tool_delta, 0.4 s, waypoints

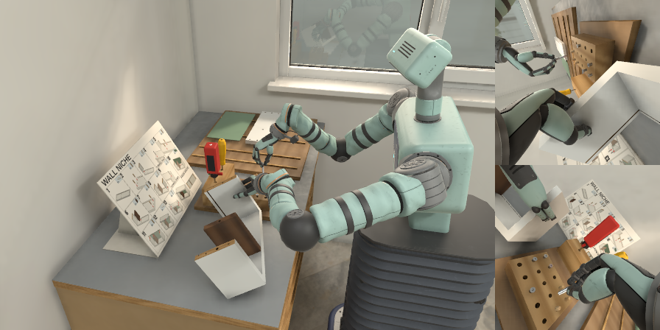R 43 765 1252, 0 100 0, -100 0 -9, 0, tips 13 33 104, 20 46 105, 5 46 104. L -48 775 1086, -83 56 9, -11 0 -99, 11, tips 14 -24 104, 20 -48 106, 5 -47 106. Base. Camera 912, -1 52 85, 100 2 0

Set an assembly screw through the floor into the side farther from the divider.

R500500500500500500499t500501500i499498499m500500499 L489500521500520500489t505458475i495524486m498522487 B500500500
